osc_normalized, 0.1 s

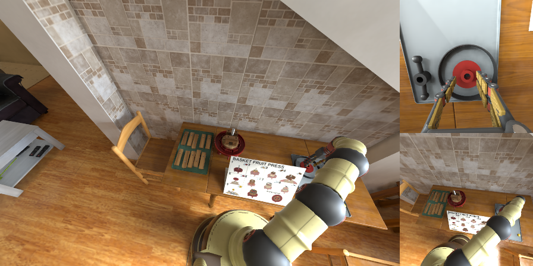R 571 -582 798, 0 1 -100, 11 99 1, 54. Base. Camera 53 190 1750, 61 6 -79, 9 -100 0

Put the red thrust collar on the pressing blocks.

[0.000, 0.007, -0.042, 0.000, 0.000, 0.000, 0.18, 0.000, 0.000, 0.000]
